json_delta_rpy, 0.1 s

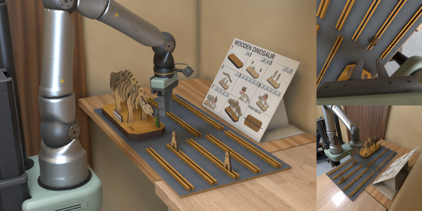R 399 24 138, 0 0 -100, -77 -64 0, 34. Base. Camera -283 -1441 750, 38 86 -34, 91 -42 -3

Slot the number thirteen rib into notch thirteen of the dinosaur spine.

{"arm": {"position": {"x": 2.0, "y": -12.3, "z": -8.4}, "rotation": {"roll": 0.1, "pitch": 0.1, "yaw": -4.0}}}
